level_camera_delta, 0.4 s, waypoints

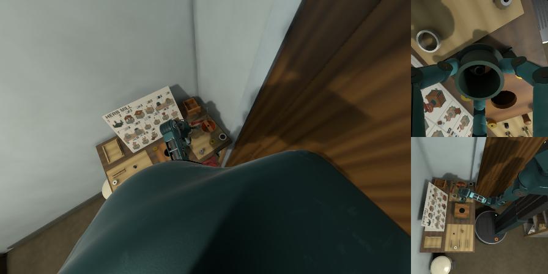R -129 750 369, 0 100 1, -43 1 -90, 57, tips 0 -37 151, 32 18 151, -32 19 151. Base. Camera 1702, 0 89 45, 100 0 0

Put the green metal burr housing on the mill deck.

R423486450499500500485t500519494i475486489m526485489 B500500500
